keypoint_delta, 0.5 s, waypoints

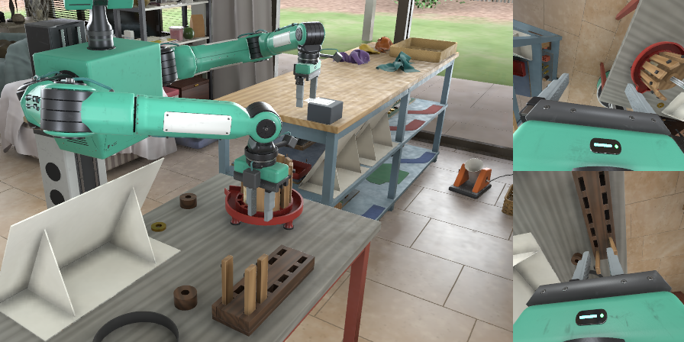R 17 541 983, 1 100 0, 82 0 -57, 32. L 171 464 1614, 0 100 -1, -44 -1 -90, 110. Base. Camera 768, 1 41 91, 100 -2 0

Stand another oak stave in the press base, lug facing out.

R507531439499500499499500500 L500500500 B500500500
